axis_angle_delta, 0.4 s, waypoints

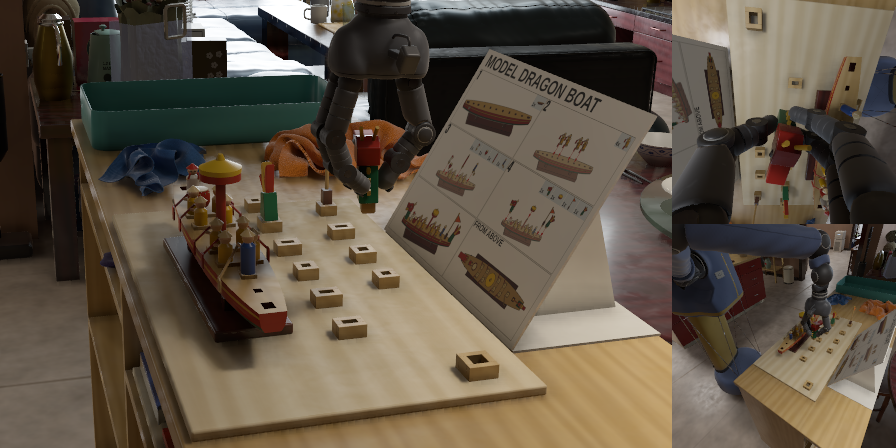R 804 -347 187, -4 2 -100, -93 36 4, 13, tips 0 -18 176, 15 15 177, -15 18 178. Camera 41 -1227 525, 60 73 -32, 78 -62 2

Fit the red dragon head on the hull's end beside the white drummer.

position: -0.5 15.8 0.0; rotation: 0.95 0.20 0.25 0.7; gripper: 0.1; thumb: 0.0 1.1 -0.5; index: 0.0 -0.7 -0.2; middle: 0.0 -1.1 -0.4
